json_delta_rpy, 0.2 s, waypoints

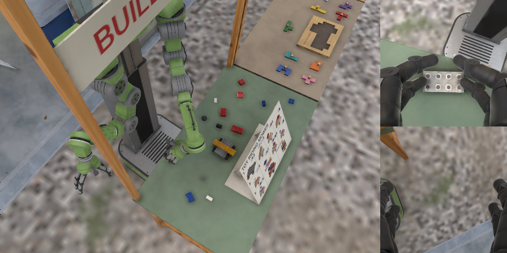R 158 -502 143, 20 -28 -94, -20 -95 24, 126, tips 18 -74 147, 18 74 147, -18 74 147, -18 -74 147. L 316 -155 36, -52 -20 -83, -35 94 0, 18, tips 18 19 144, 18 -15 143, -18 -32 147, -18 32 147. Base. Camera 759 -557 1387, -29 39 -87, 80 60 0

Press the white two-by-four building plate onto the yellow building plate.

{"right": {"position": {"x": -0.1, "y": 0.0, "z": 0.0}}, "left": {"position": {"x": -0.3, "y": 0.2, "z": 9.8}, "rotation": {"roll": 0.1, "pitch": 0.1, "yaw": -0.1}, "grip": 0.13, "thumb": {"thumb_x": 0.0, "thumb_y": -1.0, "thumb_z": 0.0}, "index": {"index_x": 0.0, "index_y": 0.1, "index_z": 0.4}, "middle": {"middle_x": 0.0, "middle_y": 17.5, "middle_z": -4.0}, "ring": {"ring_x": 0.0, "ring_y": -17.4, "ring_z": -4.1}}}
